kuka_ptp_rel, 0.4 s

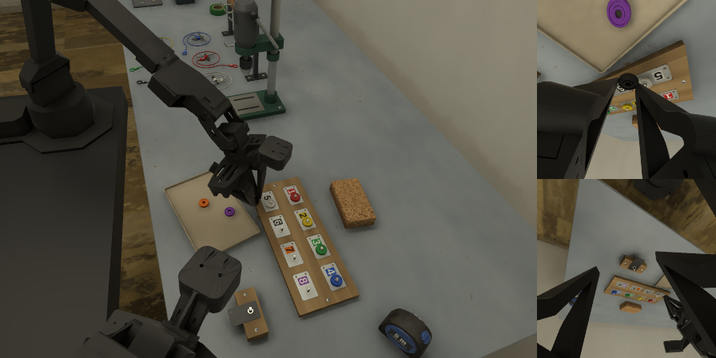R joints 50 1 109 0 55 0, 318 -163 160, 17 20 -96, -77 64 0, 66. L joints 40 25 98 -1 34 1, 452 142 57, 30 -25 -92, 64 77 1, 21. Camera 360 -272 612, 18 63 -76, 97 -22 4

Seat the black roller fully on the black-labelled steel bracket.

L: PTP_REL {A1 1.33, A2 10.41, A3 -16.90, A4 0.41, A5 5.55, A6 -0.74}
L: GRIP(11.0)
